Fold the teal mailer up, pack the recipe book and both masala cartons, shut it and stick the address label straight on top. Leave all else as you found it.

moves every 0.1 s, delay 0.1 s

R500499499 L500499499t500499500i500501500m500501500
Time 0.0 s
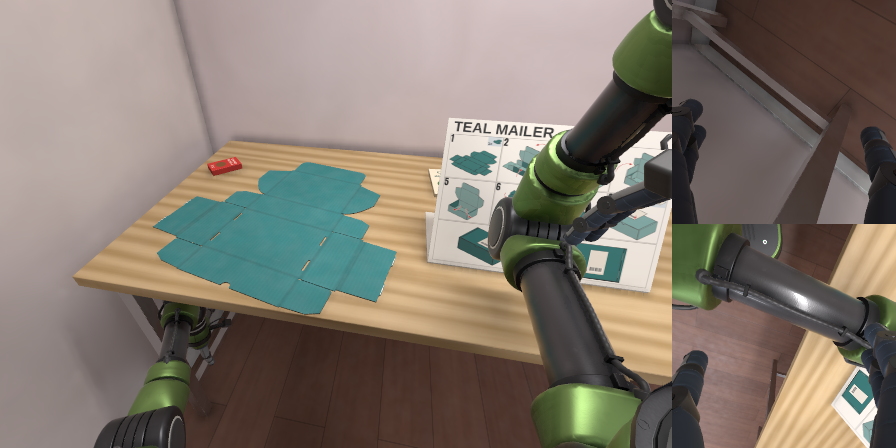C537 R571552297500600500477500597126t500425646i512574647m488574647e576576343 L405708384489588546521548415126t500575645i512426647m488426647e428637290 E486538

L503501490500504500500t500491500i500509500m500509500
L509503476501510500500t500488500i500512500m500512500
L514508459501521499500t500489500i500511500m500511500
L517511447502532499500t500489500i500511500m500511500
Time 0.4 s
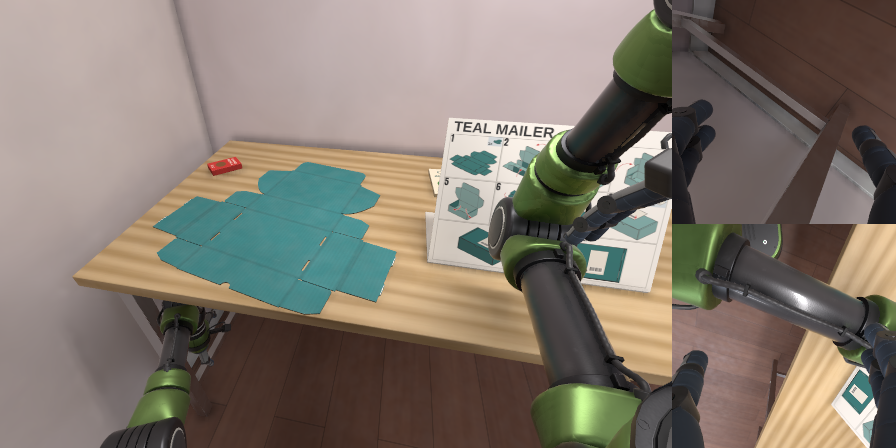C538 R572552297500600500476500597126t500425646i512574647m488574647e576576343 L407709379492588547515548414113t500566646i512436647m488436647e429640286 E486538

L517514443502540499500t500489500i500511500m500511500
L516516443502545499500t500489500i500511500m500511500
R499500499 L514516446502547499500t500489500i500511500m500511500
L512516448502548498500t500489500i500511500m500511500
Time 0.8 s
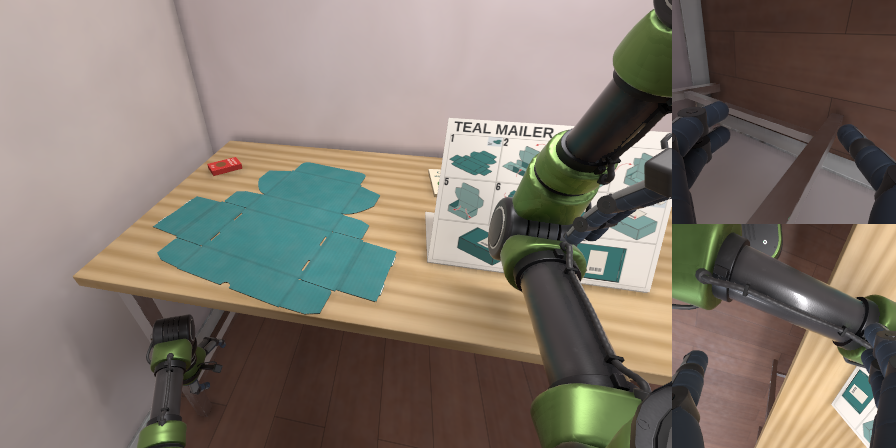C537 R572552297500600500476500597126t500425646i512574647m488574647e576576343 L413714361515586548476550417088t500553646i512448647m488448647e432653268 E486538

L512516449502548498500t500489500i500511500m500511500
L512517449502548499500t500489500i500512500m500512500
L514518447502548499500t500489500i500511500m500511500
L515519444502547499500t500491499i500507499m500507499
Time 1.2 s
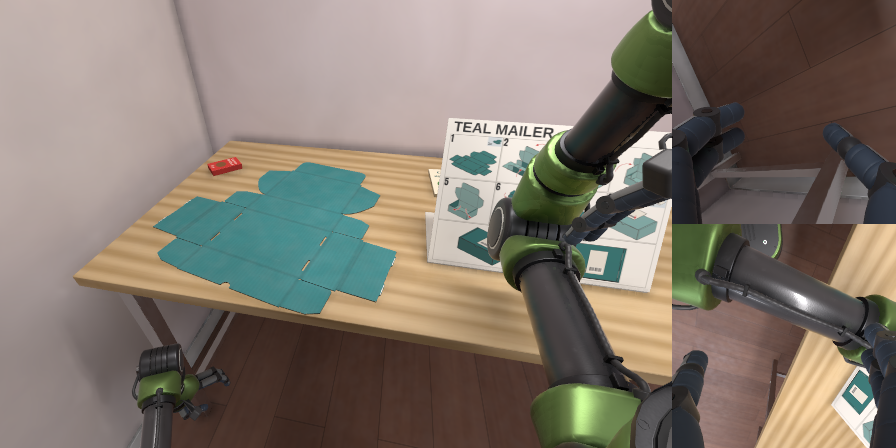C537 R571552297500600500476500597126t500425646i512574647m488574647e575576343 L418719344540585534437553443063t500541646i512461647m488461647e434658255 E486538

L515518445502540499500t500497500i500503500m500503500
L513516451501530499500t500493498i500506499m500506499
L510511464501518499500t500484496i500513498m500513498
Lt500494499i500504499m500504499
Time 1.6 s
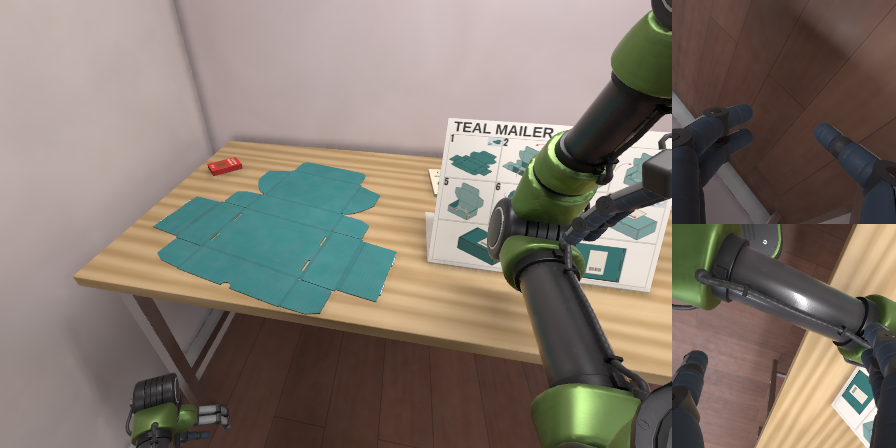C537 R571552297500600500476500597126t500425646i512574647m488574647e575577343 L423725326552584515420554476048t500533645i512468646m488468646e437662243 E486538

L502502492500503500500t500504502i500497501m500497501
Lt500510502
L500500499i500495501m500495501
Lt500503500
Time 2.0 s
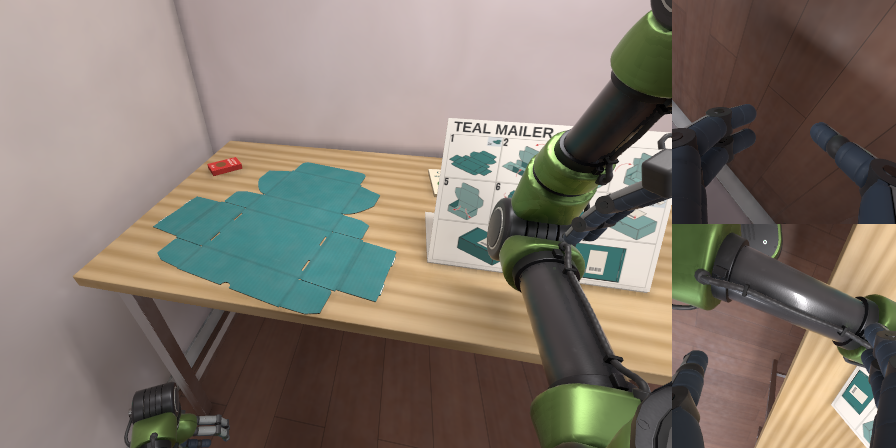C537 R571552297500600500476500597126t500425646i512574647m488574647e575577343 L424726323553584513419554480047t500532645i512468647m488468647e439662239 E486538

hold
R500497498 L500498499
R500494499e499496500 L500495500e500495501
R500490499e499492500 L500490500e500490501
R500486499e499488500 L500486500e500485501
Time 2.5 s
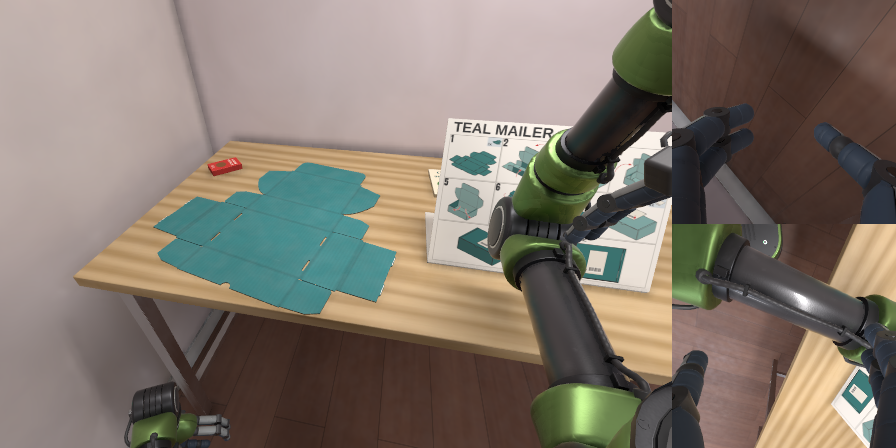C537 R571552297500600500476500597126t500425646i512574647m488574647e575576343 L424726323553584513419554480050t500534645i512467647m488467647e439663239 E486538

R500483498e499484500 L500482499e500482501
R499479498e499480500 L500478499e500478501
R499474499e498476500 L500474499e500475501
R499470499e498472501 L500471500e500473501
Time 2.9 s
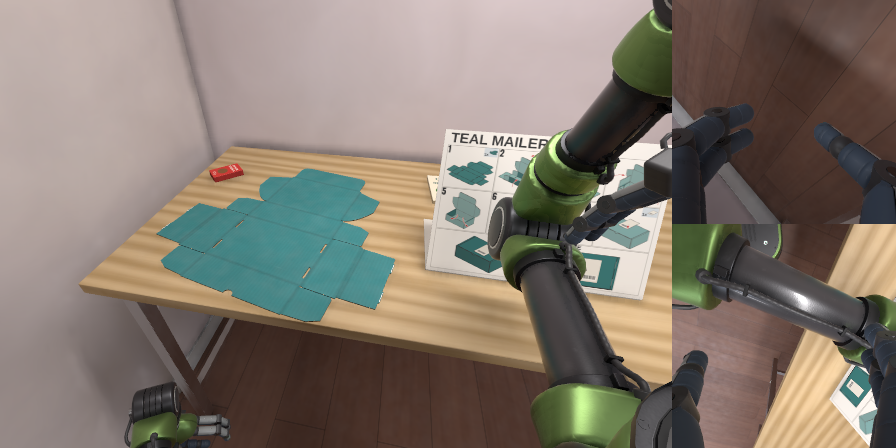C537 R571552297500600500476500597126t500425646i512574647m488574647e575577343 L424726323553584513419554480050t500534645i512467647m488467647e439663239 E486538

R500467499e499468501 L500468500e500473501
R500468499e499469500 L500468500e500473501
R500470499e499471500 L500469499e500473501
R500472499e499474500 L500472499e500473501
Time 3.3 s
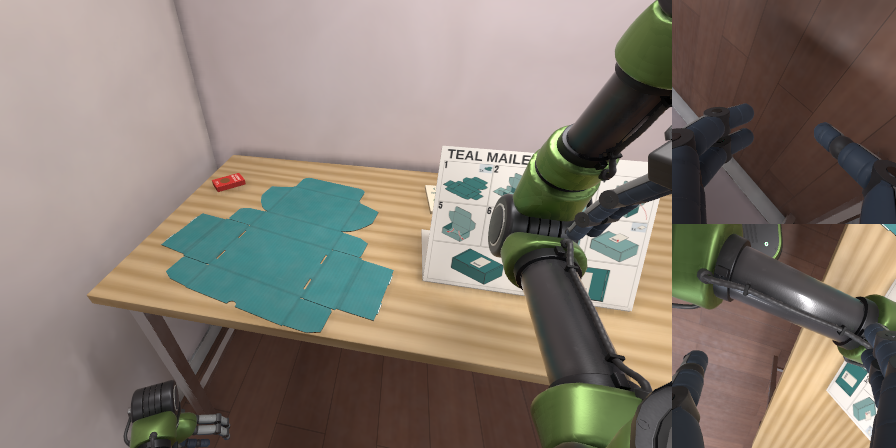C537 R571551297500600500476500597126t500425646i512574647m488574647e575576343 L424725323553584513419554480050t500534645i512467647m488467647e439663239 E486538

R500473499e499474500 L500473499e500473501
R500473498e499474500 L500473500e500473501
R499473498e499474500 L500473500e500473501
R499472498e499473500 L500472500e500473501
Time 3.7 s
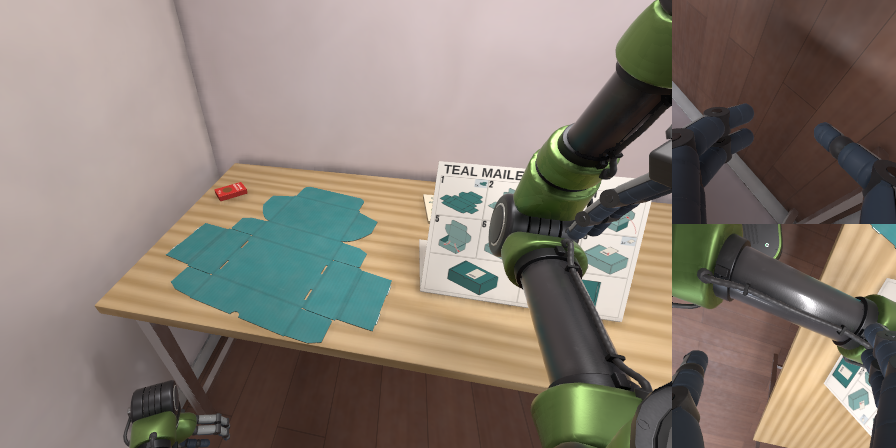C537 R571550297500600500476500597126t500425646i512574647m488574647e575576343 L424725323553584513419554480050t500534645i512467647m488467647e439663239 E486538

R499473499e498474500 L500473499e500473501
R500472499e499474500 L499472499e500473501
R500473499e499475500 L499473499e500473501
R500473499e499475500 L500473500e499473501
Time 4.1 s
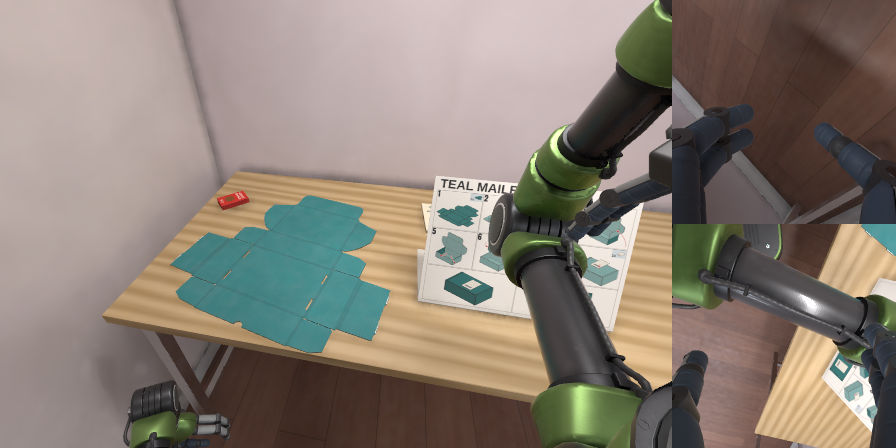C537 R571550297500600500476500597126t500425646i512574647m488574647e575576343 L424724323553584513419554480050t500534645i512467647m488467647e439663239 E486538

R500472499e499474500 L500472500e500473501
R500473498e499474500 L500473500e500473501
R499473498e499474500 L500473499e500473501
R499474498e498475500 L500474499e500473501
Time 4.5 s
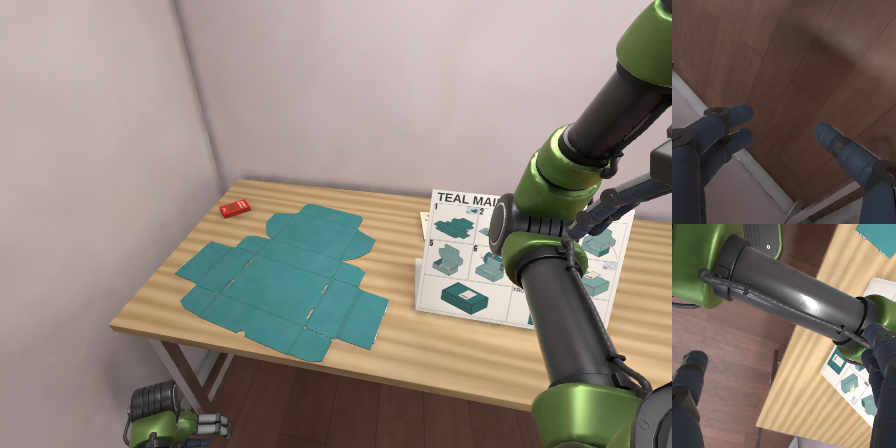C537 R571550297500600500476500597126t500425646i512574647m488574647e575576343 L424724323553584513419554480050t500534645i512467647m488467647e439663239 E486538

R499474499e498475500 L500474499e500473501
R500472499e499474500 L500472499e500473501
R500472499e499474500 L500472499e500473501
R500473498e499474500 L500473499e499473501
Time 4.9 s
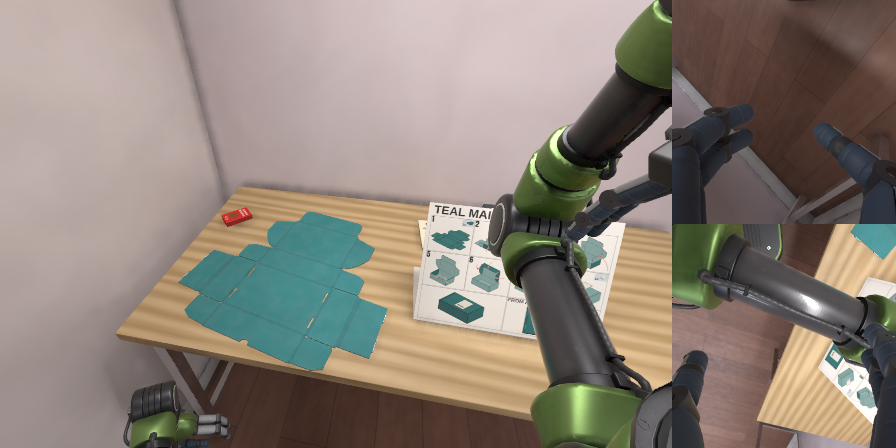C537 R571550297500600500476500597126t500425646i512574647m488574647e575576343 L424724323553584513419554480050t500534645i512467647m488467647e439663238 E486538

R500472498e499474500 L500472499e499473501
R500473498e499474500 L500473500e499473502
R499473499e498475500 L499473500e499473502
R499473499e498475500 L499473500e499473502
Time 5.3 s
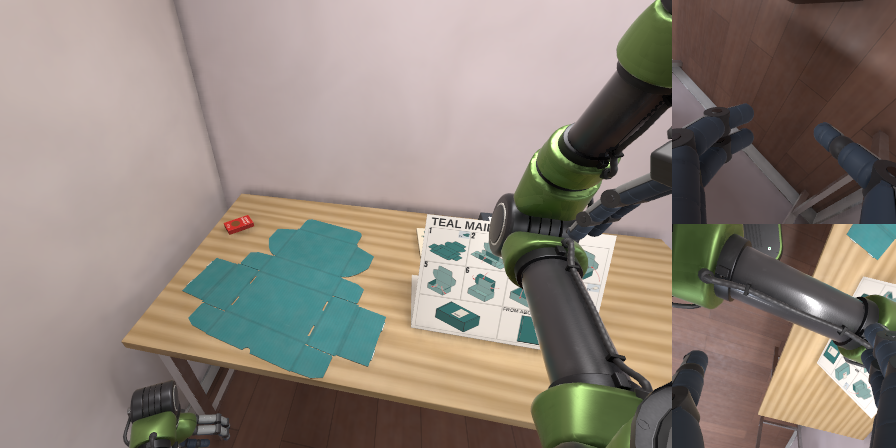C537 R571550297500600500476500597126t500425646i512574647m488574647e575576343 L424724323553584513419554480050t500534645i512467647m488467647e439663238 E486538

R499472499e498474500 L500472499e500473501
R500473499e499475500 L500473499e500473501
R500473498e499475500 L500473499e500473501
R500474498e499475500 L500474499e499473501
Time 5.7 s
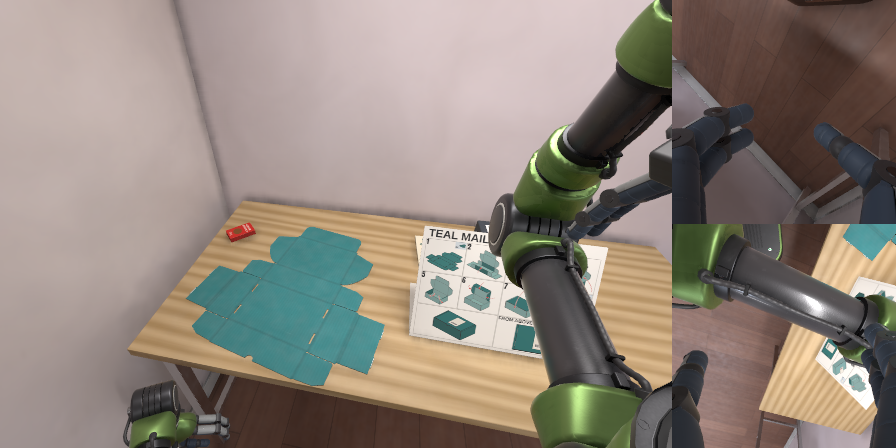C537 R571550297500600500476500597126t500425646i512574647m488574647e575576343 L424724323553584513419554480050t500534645i512467647m488467647e439663238 E486538

R500472498e499473500 L500472499e500473501
R499473499e498474500 L500473499e499473501
R499473499e498474500 L500473499e499473501
R499472498e498474500 L500472499e499473501
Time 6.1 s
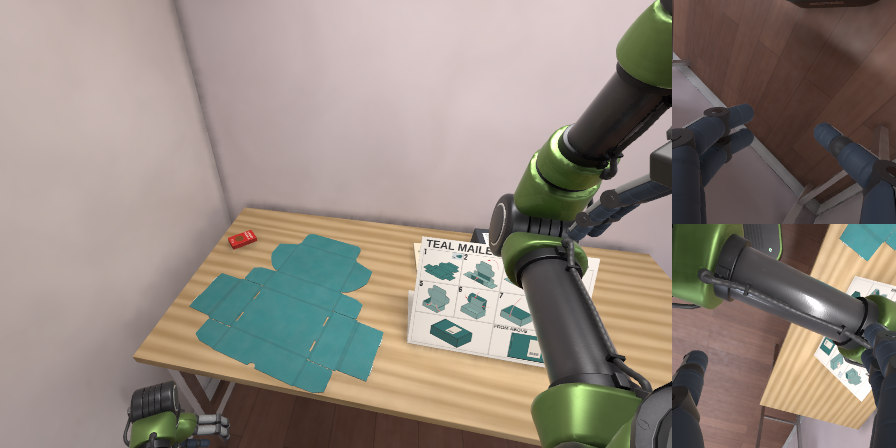C537 R571551297500600500476500597126t500425646i512574647m488574647e575576343 L424725323553584513419554480050t500534645i512467647m488467647e439663238 E486538

R500473498e499474500 L500473499e499473502
R500472498e499474500 L499473499e499473502
R500473498e499475500 L499474499e499473502
R500474499e498476500 L499474500e499473502
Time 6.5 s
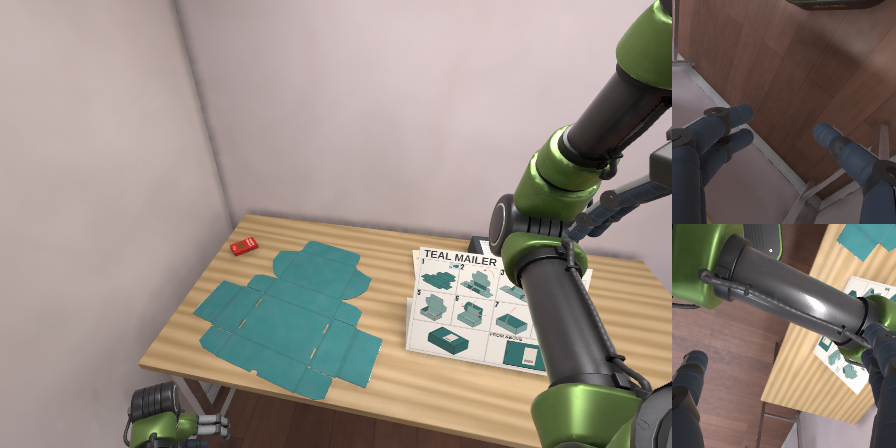C537 R571551297500600500476500597126t500425646i512574647m488574647e575576343 L424725323553584513419554480050t500534645i512467647m488467647e439663238 E486538

R499476499e498478500 L500476500e499473502
R499479499e498481500 L500479499e499473502
R499483498e498485500 L500483499e500478501
R500487498 L500487499e500485501
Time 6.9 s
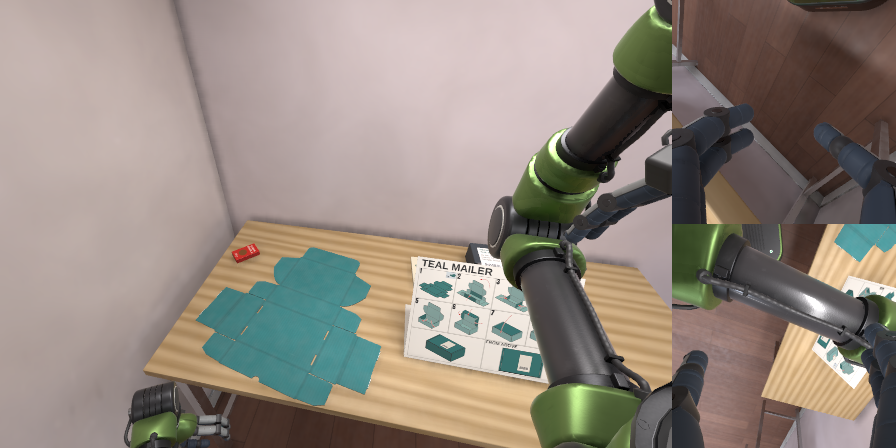C537 R571552297500600500476500597126t500425646i512574647m488574647e575577343 L424726323553584513419554480050t500534645i512467647m488467647e439663238 E486538

R500492498 L500492499e500492501
L500495499
hold
hold
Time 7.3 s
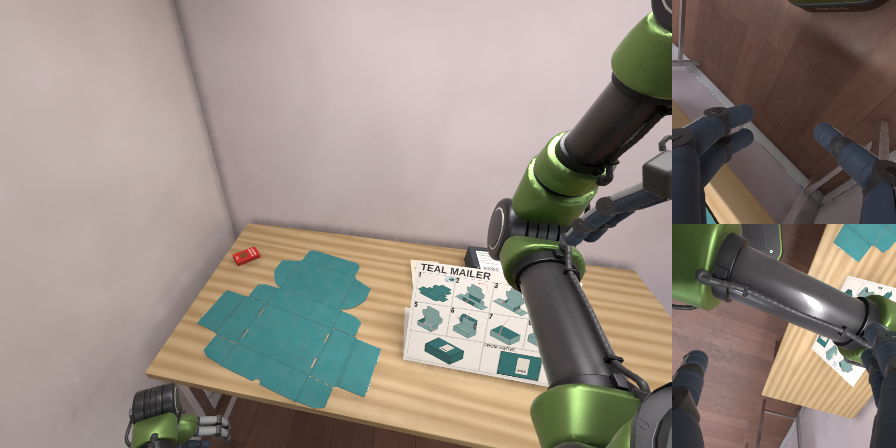C537 R571552297500600500476500597126t500425646i512574647m488574647e575577343 L424726323553584513419554480050t500534645i512467647m488467647e439662239 E486538

hold
R499497498 L500498499
R499493498e498495500 L500493499e499494501
R500486498e498488500 L500486499e499487502
R500478498e499480500 L500478499e499479502
R500471498e499472501 L500471499e499475501
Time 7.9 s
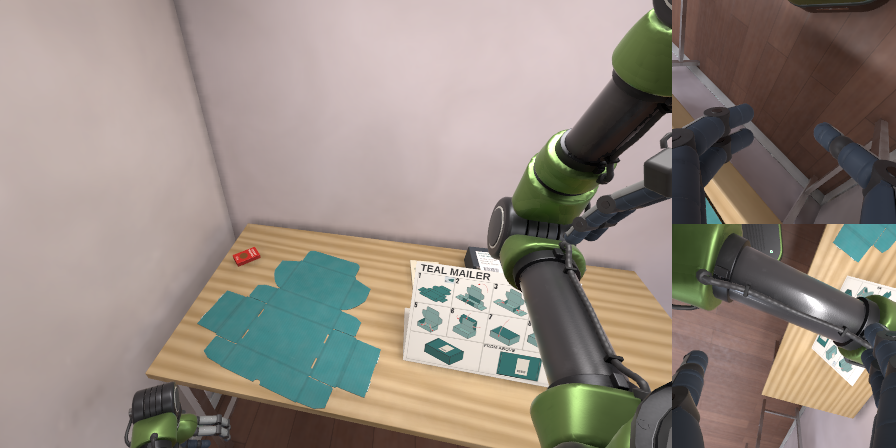C537 R571552297500600500476500597126t500425646i512574647m488574647e575576343 L424726323553584513419554480050t500534645i512467647m488467647e439662238 E486538

R500467498e498469501 L500467499e500473501
R499469499e498470501 L499469499e499473501
R499471499e498473501 L499472499e499473502
R499472499e498474500 L499472499e499473502
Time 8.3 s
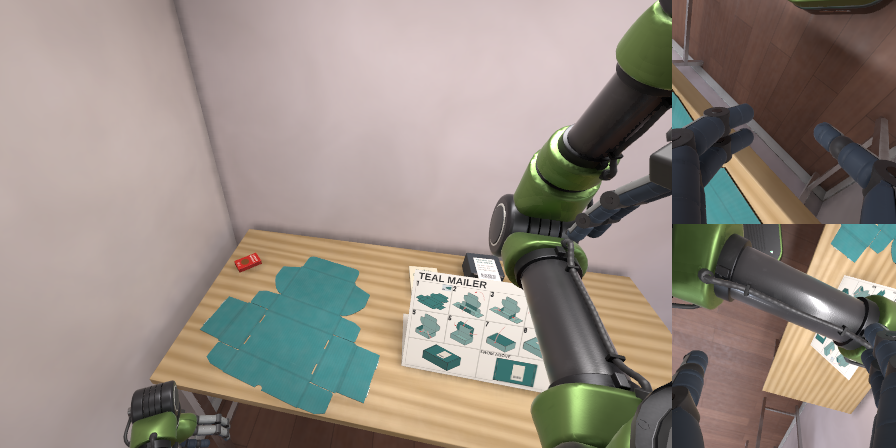C537 R571551297500600500476500597126t500425646i512574647m488574647e575575343 L424725323553584513419554480050t500534645i512467647m488467647e439662238 E486538

R500473498e499474500 L500473499e499473502
R500473498e499474500 L500472499e499473501
R500473498e499474500 L500473499e499473501
R500473498e498474500 L500472499e499473502
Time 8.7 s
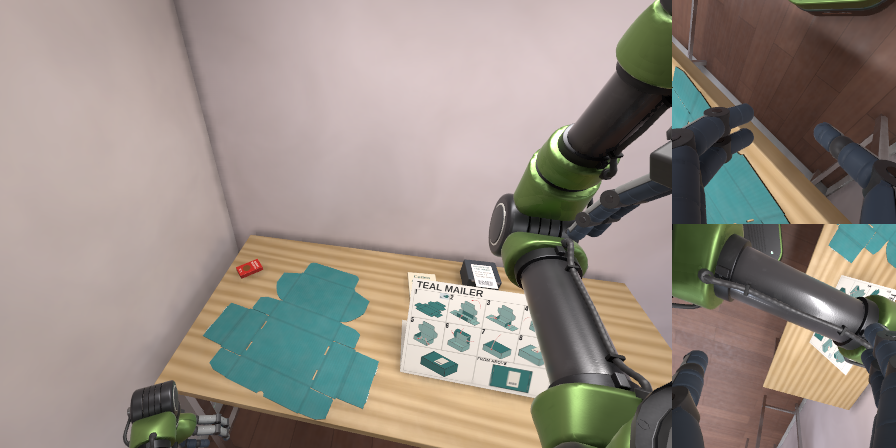C537 R571551297500600500476500597126t500425646i512574647m488574647e576575343 L424725323553584513419554480050t500534645i512467647m488467647e439662238 E486538

R499474498e498476500 L500474499e499473502
R499479498e498481500 L500479499e499473502
Le499481502
hold
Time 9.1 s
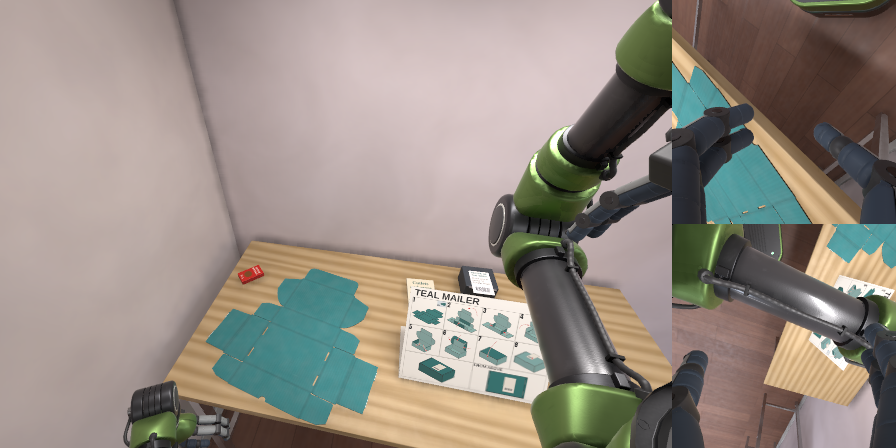C537 R571551297500600500476500597126t500425646i512574647m488574647e575575343 L424725323553584513419554480050t500534645i512467647m488467647e439662238 E486538

R500498499
hold
hold
hold
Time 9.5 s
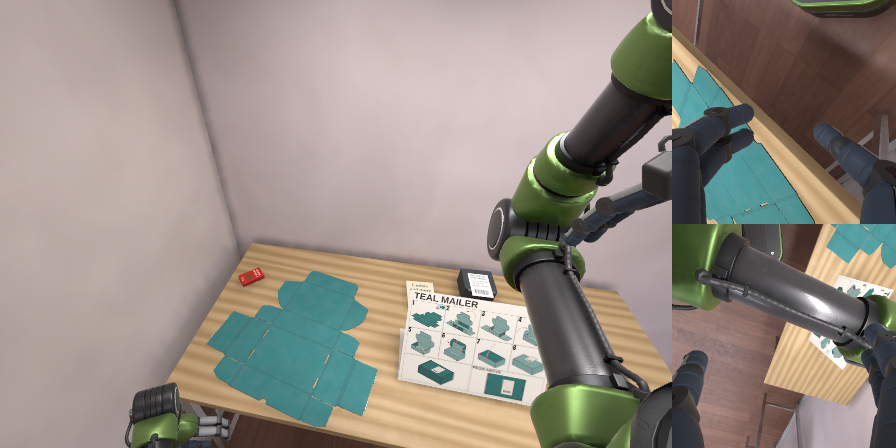C537 R571552297500600500476500597126t500425646i512574647m488574647e575577343 L424727323553584513419554480050t500534645i512467647m488467647e439662238 E486538

hold
B502503497
B506509491
B511518483
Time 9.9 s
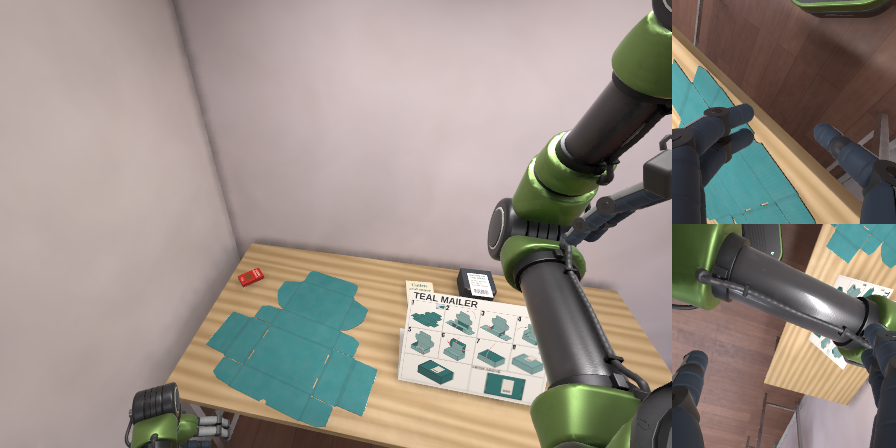C537 R571552297500600500476500597126t500425646i512574647m488574647e575577343 L424726323553584513419554480050t500534645i512467647m488467647e439662238 E486538

L497500500 B516526475
B520533468
B525539461
B529545455
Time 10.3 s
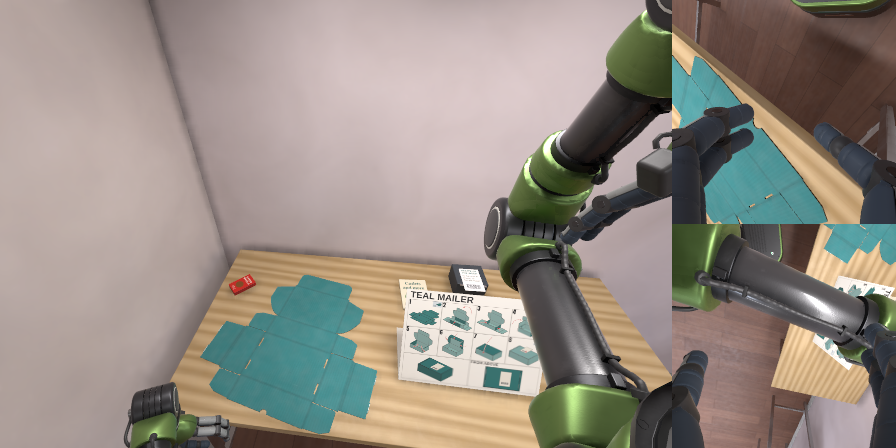C537 R571552297500600500476500597126t500425646i512574647m488574647e574577344 L423726323553584513419554480050t500534645i512467647m488467647e440662237 E486538

B532550451
B534553447
B537556444
B538558442
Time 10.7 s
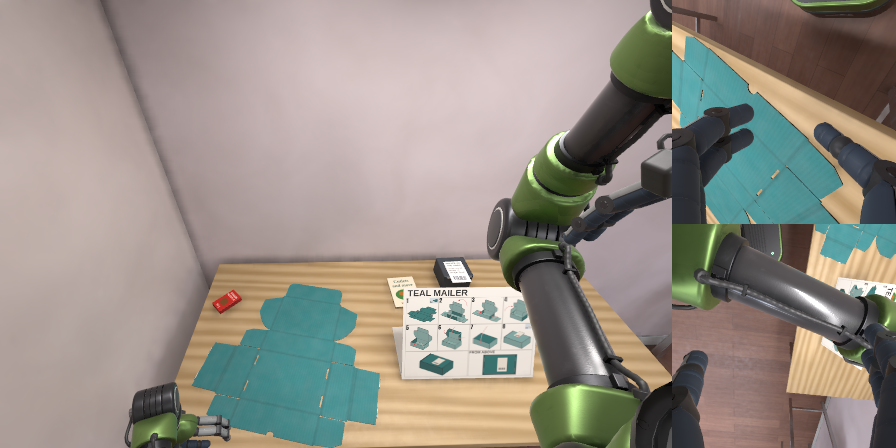C537 R571552297500600500476500597126t500425646i512574647m488574647e575577344 L424726323553584513419554480050t500534645i512467647m488467647e438662239 E486538

L499500500 B538558441
B538558442
B538557443
B536554446
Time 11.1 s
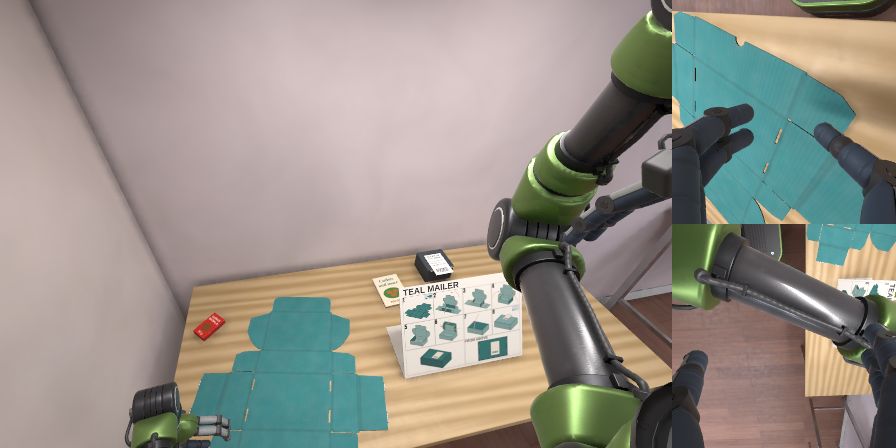C537 R571552297500600500476500597126t500425646i512574647m488574647e577577344 L424726323553584513419555480050t500534645i512467647m488467647e443662237 E486538

B533550449
B529546454
B526541459
B522534466
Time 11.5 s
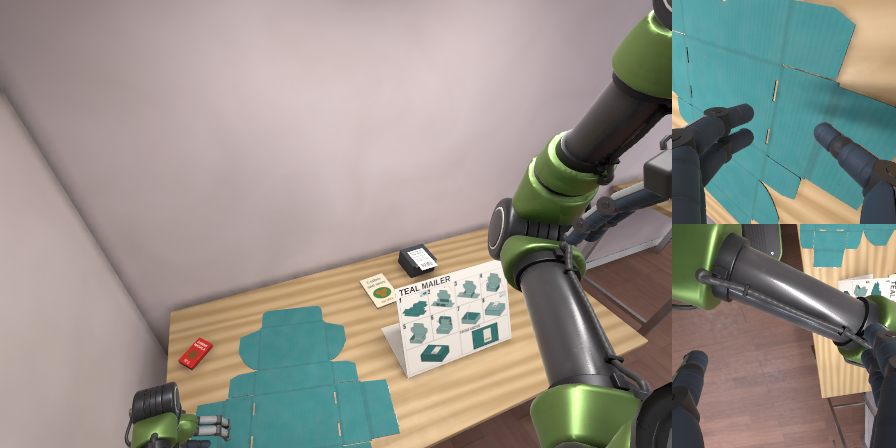C537 R572552297500600500476500597126t500425646i512574647m488574647e577576343 L424727323553584513419555480050t500534645i512467647m488467647e442662236 E486538

B517528473
B512520480
B507512487
hold
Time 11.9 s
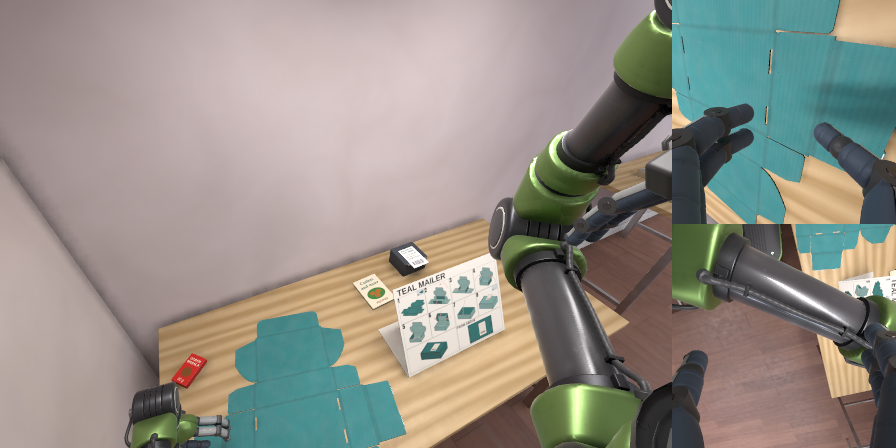C538 R572552297500600500476500597126t500425646i512574647m488574647e577576343 L425727323553584513419555480050t500534645i512467647m488467647e441662237 E486538

hold
hold
hold
hold
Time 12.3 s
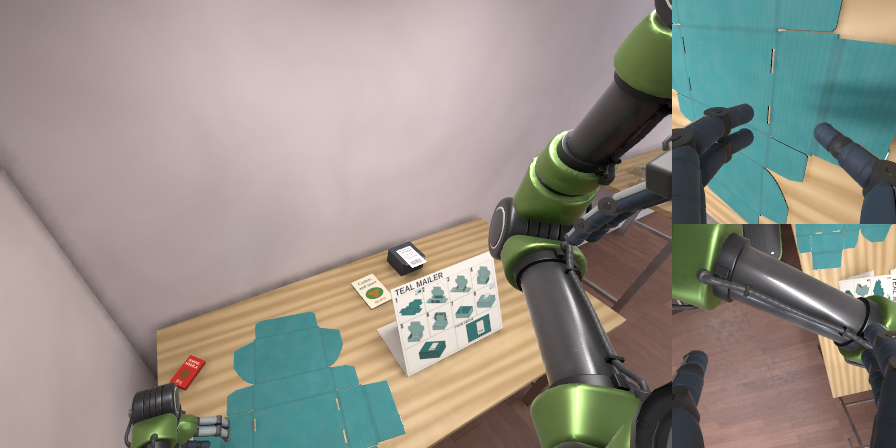C537 R571552297500600500476500597126t500425646i512574647m488574647e575576343 L424726323553584513419554480050t500534645i512467647m488467647e438662238 E486538

hold
hold
hold
hold
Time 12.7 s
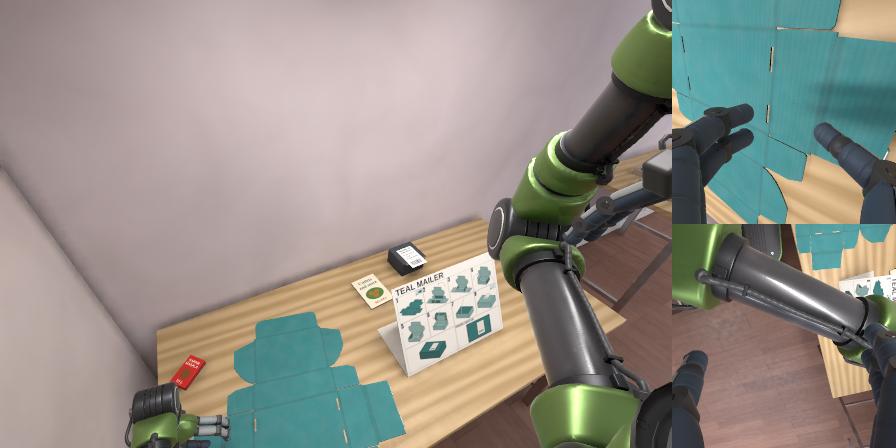C537 R571552297500600500476500597126t500425646i512574647m488574647e576577343 L424726323553584513419554480050t500534645i512467647m488467647e439662238 E486538

hold
hold
hold
hold
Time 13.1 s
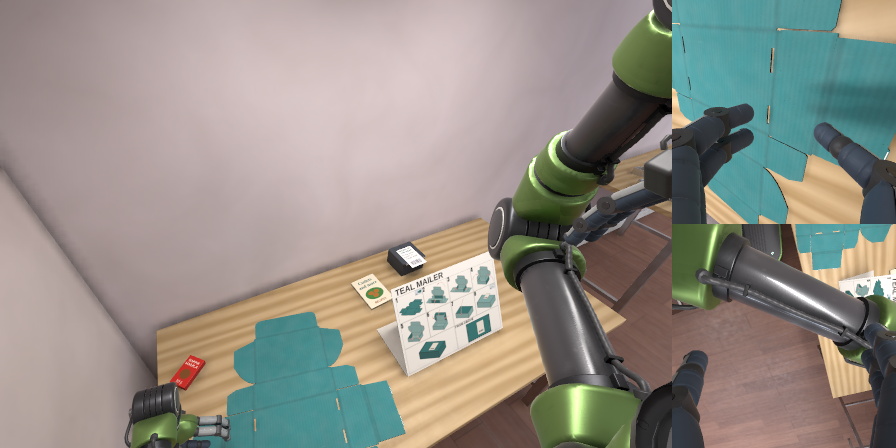C537 R571552297500600500476500597126t500425646i512574647m488574647e575576343 L424726323553584513419554480050t500534645i512467647m488467647e439662238 E486538

E502503
E511521
E526550
E541579
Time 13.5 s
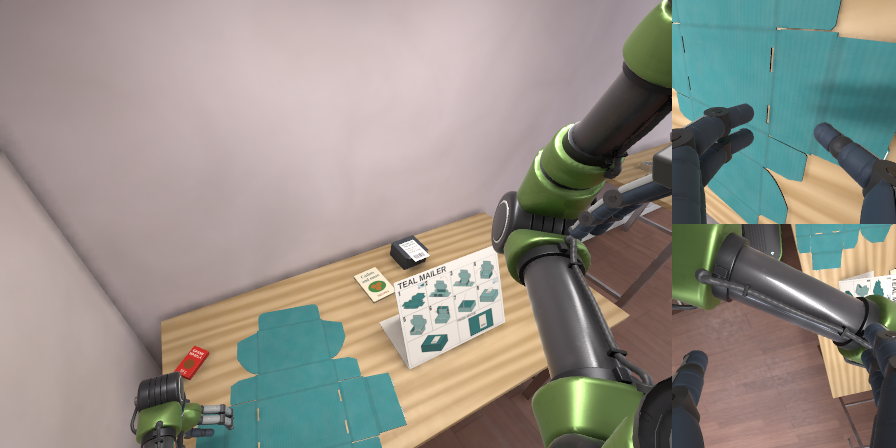C540 R573551296500600500479500598126t500425646i512574647m488574647e578576342 L426725325553584512418554482050t500534645i512467647m488467647e439661240 E488540

E548592
E543583
E528555
hold
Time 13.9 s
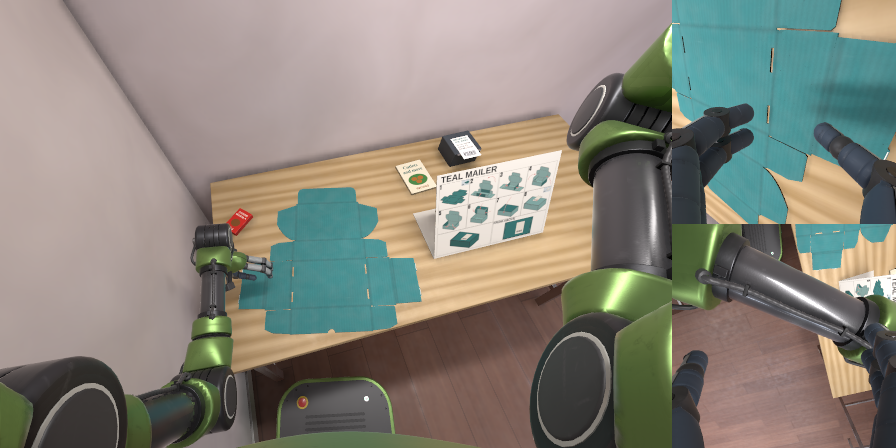C560 R584545286500600500497500600126t500425646i512574647m488574647e598569330 L445719342554584502416554497050t500534645i512467647m488467647e442655256 E498560

hold
hold
hold
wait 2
R497501502491499505500t500504500i500496500m500496500 L502499516
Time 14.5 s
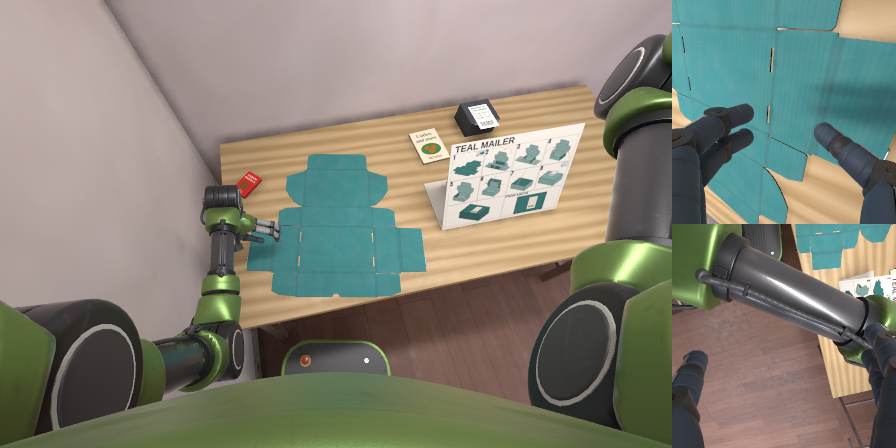C564 R586544284500600500500500600126t500425646i512574647m488574647e601568328 L449718345554584500416554500050t500534645i512467647m488467647e443654259 E500564

R494503507481497511500t500512500i500488500m500488500 L504498535
R492506517468496517500 L507496556
R491509526459495521500t500511499i500489499m500489499 L508496566500501500500
R489511532453494522500t500511499i500490499m500490499 L508502562
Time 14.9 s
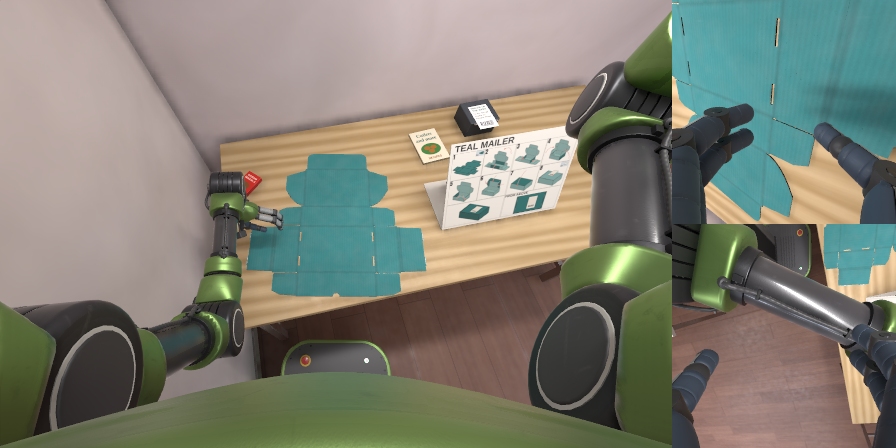C564 R584544287490598482497518598112t500435646i512564647m488564647e597577330 L450717354555584500416555500050t500534645i512467647m488467647e442652269 E500564

R488513534450494522500t500511500i500489500m500489500 L506508549
R487514536450494521500t500512500i500488500m500488500 L503509528
R486516537449495520500t500513500i500487500m500487500
R485519540449496519500t500512500i500488500m500488500
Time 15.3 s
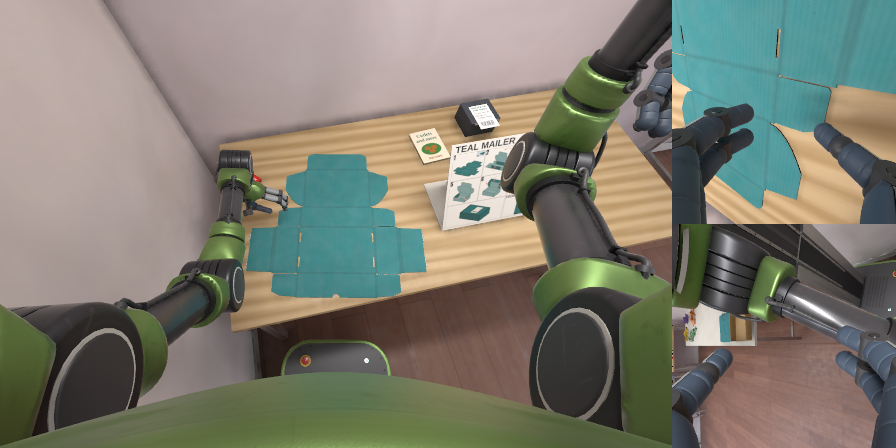C564 R580548297470561427477570568083t500449645i512550647m488550647e584604323 L452720372555584499416555500050t500534645i512467647m488467647e442645286 E500564

R483523544448496517500t500512500i500488500m500488500
R482527548448497516500t500503500i500498500m500498500
R480531551448498515500t500509499i500493499m500493499
R479535553447500513500t500503500i500497500m500497500
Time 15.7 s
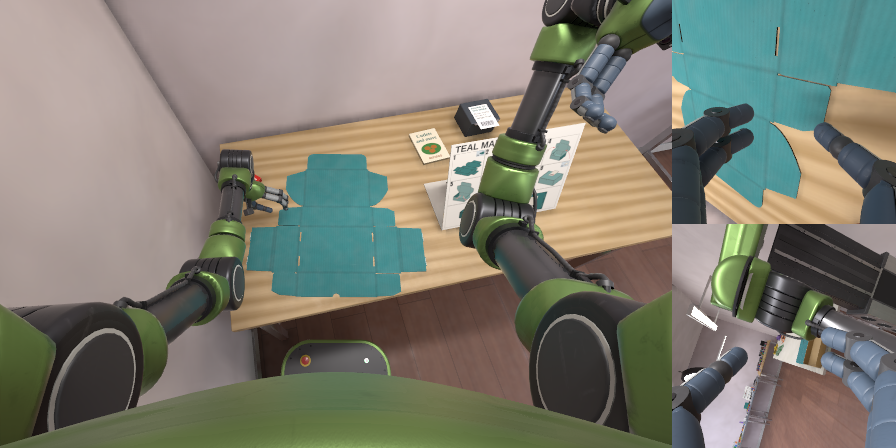C564 R574554313467502406458589516062t500460645i512539647m488539647e572627310 L452720372554584500416554500050t500534645i512467647m488467647e442645288 E500564

R478539553447502511500t500505500i500495500m500495500
R479540553446505509500t500505500i500497500m500497500
R480539552447508508500t500517496i500488498m500488498
R481537552447513506500t500504500i500497500m500497500
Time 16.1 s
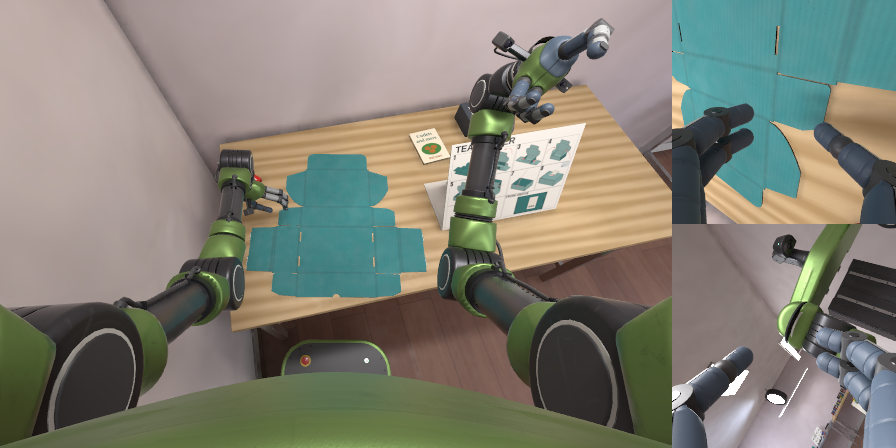C564 R568566332469442425446576464051t500466645i512535646m488535646e563642291 L452720372554584500416554500050t500534645i512467647m488467647e442645288 E500564

R482534552449518503500t500497501i500500501m500500501
R482533553450522499500
R482533552451525496500
R482536551452526492500i500501500m500501500
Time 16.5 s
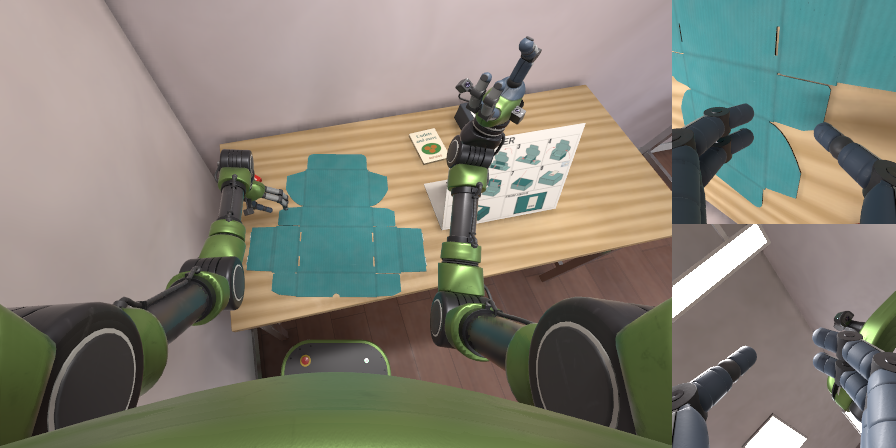C564 R561577352461411477434544440048t500467646i512532647m488532647e559651272 L452720373555584499416555500050t500534645i512467647m488467647e442644288 E500564

R482540549452526487500
R484547547452523483500
R486554546452520481500
R488563544452515481500
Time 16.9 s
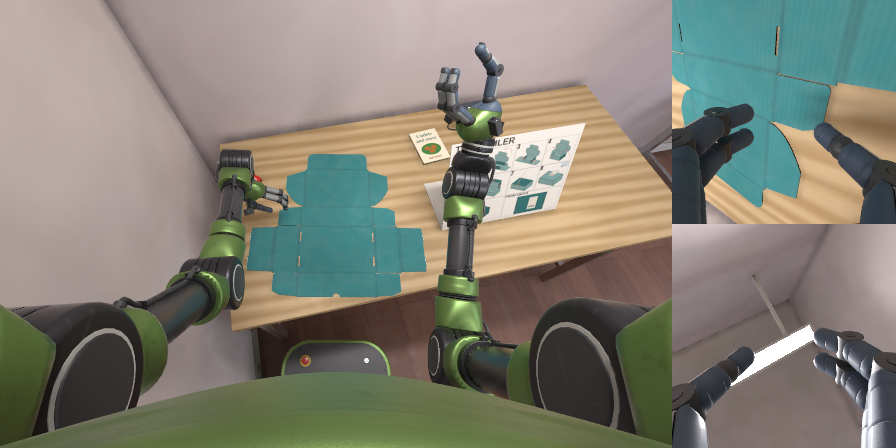C564 R555592370451422538421521443049t500466646i512533647m488533647e557654256 L452720373555584500416555500050t500534645i512467647m488467647e442644288 E500564

R489570542452510483500
R491577537454505487500
R493582532456502490500
R495586526458501492500
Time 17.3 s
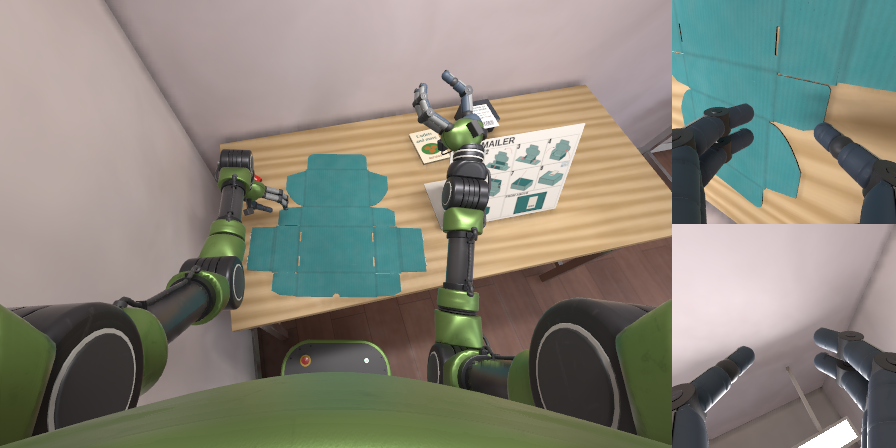C564 R551617386447463576417505444049t500466646i512533647m488533647e556654249 L452720373555584500416555500050t500534645i512467647m488467647e442644289 E500564

R496587521460500493500
R497589515461499494500
R497589510462498495500
R497590504461498496500
